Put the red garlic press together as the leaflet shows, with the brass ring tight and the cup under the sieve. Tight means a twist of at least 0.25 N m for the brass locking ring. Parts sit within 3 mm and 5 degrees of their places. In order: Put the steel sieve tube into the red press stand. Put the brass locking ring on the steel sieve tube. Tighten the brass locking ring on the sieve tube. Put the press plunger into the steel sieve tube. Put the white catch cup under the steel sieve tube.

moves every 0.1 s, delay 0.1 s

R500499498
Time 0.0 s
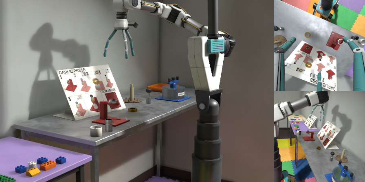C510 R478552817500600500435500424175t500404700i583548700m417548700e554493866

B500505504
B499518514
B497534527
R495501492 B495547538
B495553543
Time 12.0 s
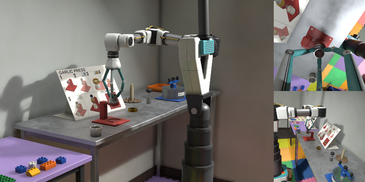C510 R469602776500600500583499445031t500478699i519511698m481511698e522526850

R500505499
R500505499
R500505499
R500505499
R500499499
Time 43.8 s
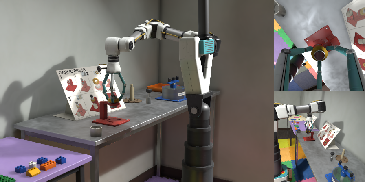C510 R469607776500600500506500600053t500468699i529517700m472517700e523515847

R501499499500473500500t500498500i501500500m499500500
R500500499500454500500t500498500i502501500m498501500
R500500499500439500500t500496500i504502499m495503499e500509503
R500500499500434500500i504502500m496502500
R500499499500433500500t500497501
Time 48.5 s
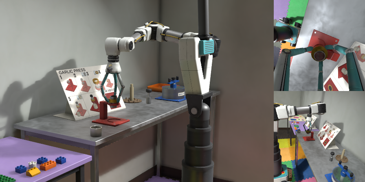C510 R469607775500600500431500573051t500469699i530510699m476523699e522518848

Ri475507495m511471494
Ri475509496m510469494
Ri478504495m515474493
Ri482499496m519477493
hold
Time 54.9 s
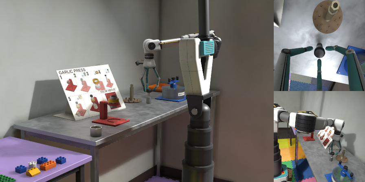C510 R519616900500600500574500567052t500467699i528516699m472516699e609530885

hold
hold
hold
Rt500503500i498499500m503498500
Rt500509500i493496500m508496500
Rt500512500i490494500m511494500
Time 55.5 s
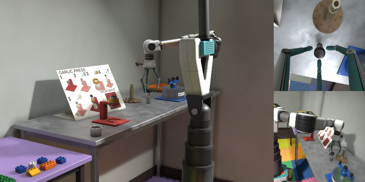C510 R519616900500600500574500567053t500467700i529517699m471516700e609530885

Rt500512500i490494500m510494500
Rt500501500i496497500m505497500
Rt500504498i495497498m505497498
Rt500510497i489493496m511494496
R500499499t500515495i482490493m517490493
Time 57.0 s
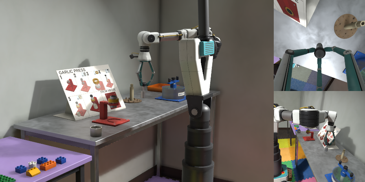C510 R509601874498600500560501580033t500478699i521513699m481511700e603524885

R476481439499481502500
R476481440499481503500
R476482440498480503500
R477482441498479503500
R477481440498479503500e464486492
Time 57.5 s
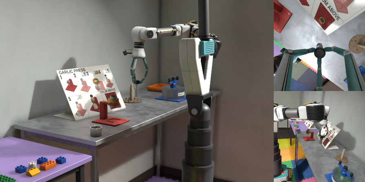C510 R498594848495600498534504594033t500478699i521513699m481511700e589518884

R476481440498479503500e463484490
R476481440498480503500e461485488
R476482440498480502500e460488487
R476481440498480502500e460488485
R476481440498481502500e459487482
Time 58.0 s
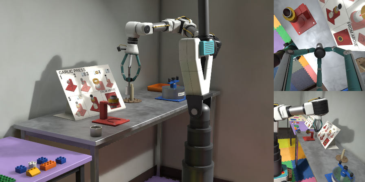C510 R488586822492600494503507600033t500478699i521513699m481511700e571511879

R476481441498482502500
R476481441498484502500
R476482440498485502500
R476483440498487502500
R477486441498488501500e460492470
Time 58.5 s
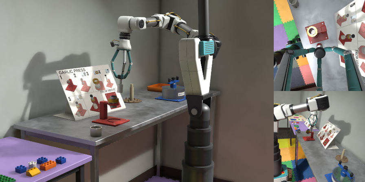C510 R478578796492599489477509597033t500478699i521513699m481511700e551505868

R481493450
R485500462499496501500
R492503479
R497501491
hold
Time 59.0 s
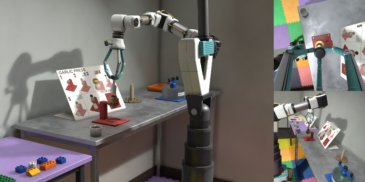C510 R471577778492599487468510594033t500478699i521513699m481511700e536503857

hold
hold
hold
R501500499t500512497i481489493m518490493
hold
hold
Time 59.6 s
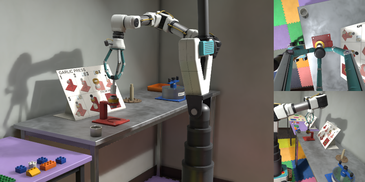C510 R471577778492599487468510594033t500478699i521512699m481511699e537503857

hold
R500499498
R500501498
R500503498
R500505498
R500506498
R501505498
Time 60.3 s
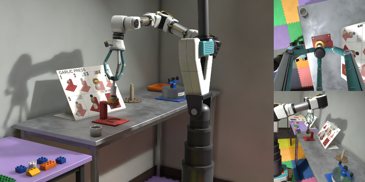C510 R471579778492599487468510594033t500478699i521512699m481511699e536504857

R501503500
R501501500
R501500500501500499500
R501500499502500499500
R500500498503500498500
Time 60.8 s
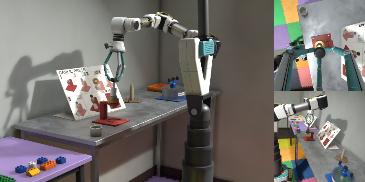C510 R471581778492599487468510594033t500478699i521512699m481511699e536504857

R499500497503500498500
R498501495504500498500
R498502494505500498500
R497502493505500497500
R497502493505500497500
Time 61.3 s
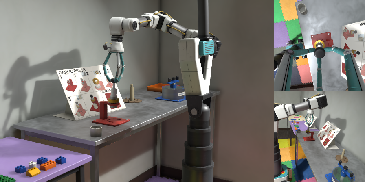C510 R471581778495600492469506595033t500478699i521512699m481511699e533503853

R497503493505500497500
R497503493505500497500
R498503493504500498500
hold
hold
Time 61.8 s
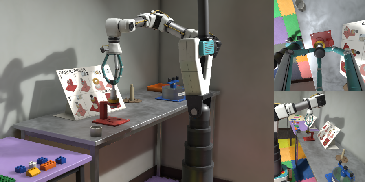C510 R469583776500600499469501595033t500478699i521512699m481511699e527502847

hold
R500508499500500500500
R500518499
R501526499
R501525499e495511500
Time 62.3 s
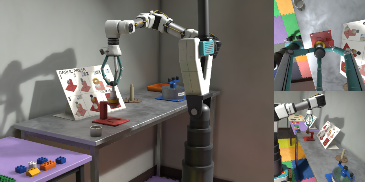C510 R469586776500600500469500595033t500478699i521512699m481511699e526503846

R501520498
R500513498
R500507498
hold
hold
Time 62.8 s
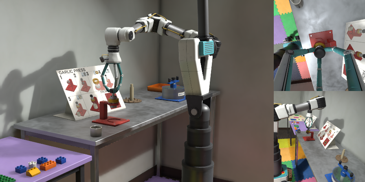C510 R469595776500600500469500595033t500478699i521512699m481511699e525507847

Rt500510498i486492496m514493496
R500500499t500503500i495497499m505498499
Rt500499500i501500500m499500500
R500498499t500499500i501501500m499500500
R500487498501498500500t500498500i501501500m499501500
R500475495502495500500t500498500i502501500m499501500
R496466481504486501500t500495500i505502500m495503500
R493468466506476502500t500489500i509505500m490506500
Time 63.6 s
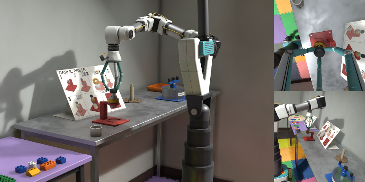C510 R469591775500600501467499594038t500475700i523514700m479512700e525505846

R489482453507469504500t500485500i512507500m486508500
R489499449507466505500t500487500i511506500m488507500e476497460
R490513452507466505500t500492500i506504500
R491518455506466506500
R492520458505466507500
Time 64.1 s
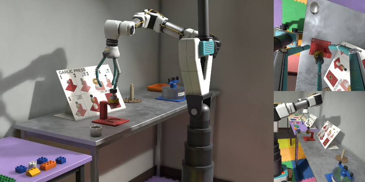C510 R465585758492599509431488571074t500457700i538522700m463522700e517501830

R492520460504465508500
R492520462503465508500
R493520462502465509500
R492521462502466509500e491513488
R492521461501466509500e491515488
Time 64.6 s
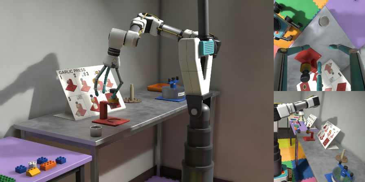C510 R460595741477597507406476526075t500456700i538522700m462522700e510507820

R491523459500465509500e491518489
R490525458499465509500e491522491
R489531458498466509500e491527490
R489536459497469508500e490531490
R492538467497477506500
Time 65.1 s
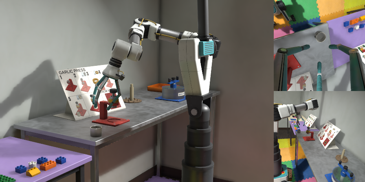C510 R455605722464593491410463476075t500456700i538522700m462522700e506515814

R495535479498485504500
R498523490
hold
hold
hold
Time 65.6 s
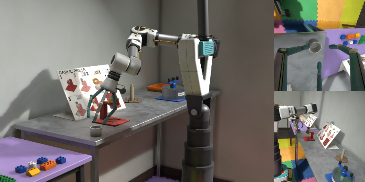C510 R453618713463591481420458457075t500456700i538522700m462522700e504525811

hold
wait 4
R501509500
R501518501
R501527501
R500528501e498517498
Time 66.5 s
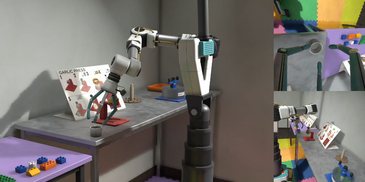C510 R453621713462591480420458458075t500456700i538522700m462522700e503527811

R501525500
R501518500
R502510499
hold
hold
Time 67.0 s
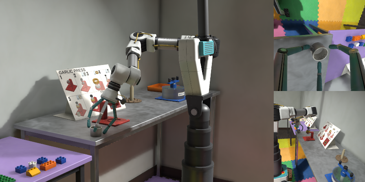C510 R453631713462591480420458458075t500456700i538522700m462522700e503533811

hold
Rt500503500i498498500m502498500
R500500500t500508500i493495500m507496500
Rt500512500i490494500m511494500
Rt500512500i489494500m511494500
Rt500501499i498499499m502499499
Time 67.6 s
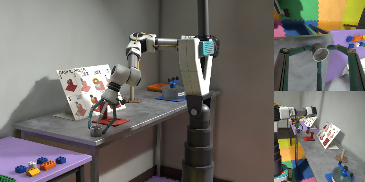C510 R453631713462591480420458458060t500464700i532518700m469518700e503533811

Rt500504499i493496498m506496498
R501497500t500508498i489493497m510494497
R503489504500503500500i490494498
R506480510500507500500
R513480523500516500500t500506499m510495498
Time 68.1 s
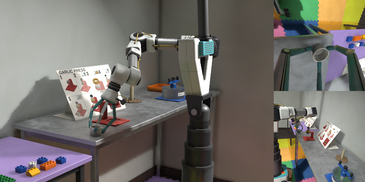C510 R453630714462591481420458458053t500468699i529516699m471516699e503533811

R518485535500525500500i490496498e506490518
R522492541500530500500
R521496540501532500500
R521499537501533500500
R521501535501533500500
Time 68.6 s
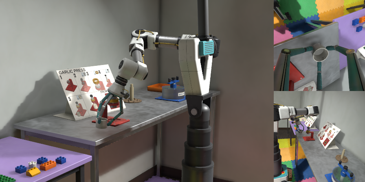C510 R459624729458591494410458489053t500468699i529516699m471516699e505530819

R523501535500533500500e502503506
R525500536500533500500
R529499539501532500500
R533499542501530500500
R535501547501521500500e513501530
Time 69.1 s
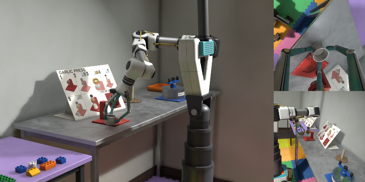C510 R470625747460591515416458533053t500468699i529516699m471516699e506531823

R532502549e519497539
R518504545
R503506534
R495505520
hold
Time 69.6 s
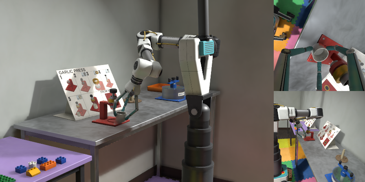C510 R480626768464590522423457548053t500468699i529516699m471516699e513531838

hold
hold
Ri490497498m511496498
hold
hold
R500499498
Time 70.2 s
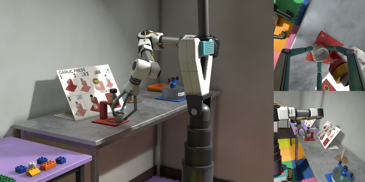C510 R479627770464590523423457548053t500468699i528517699m471517699e514532839

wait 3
R495500502
R490500505
R486500509
R485500510
R484499509
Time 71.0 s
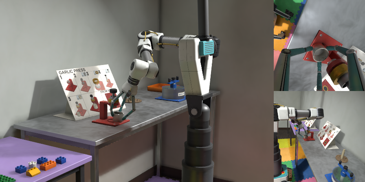C510 R476628772464590523423457548053t500468699i528517699m471517699e515532840

R485500508e504497506
R490501505
R496503502
hold
hold
